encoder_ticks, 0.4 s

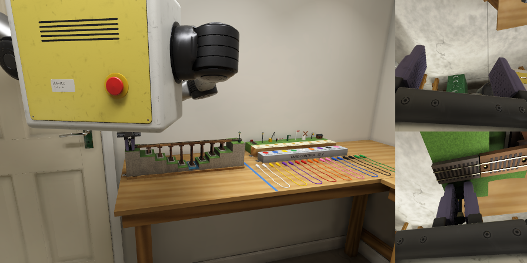R joints 78 -8 -106 84 -100 75 -108, 404 158 143, 0 0 -100, 38 -92 0, 12. L joints 16 125 11 116 133 -98 28, 302 410 603, 0 0 -100, 0 -100 0, 94. Torso joints 653. Base. Camera -502 -285 444, 96 16 -24, 16 -99 0
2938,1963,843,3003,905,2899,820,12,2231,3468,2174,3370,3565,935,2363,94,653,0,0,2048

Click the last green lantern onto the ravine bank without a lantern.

2939,1963,843,3004,905,2900,821,27,2231,3468,2174,3371,3565,935,2364,94,653,0,0,2048
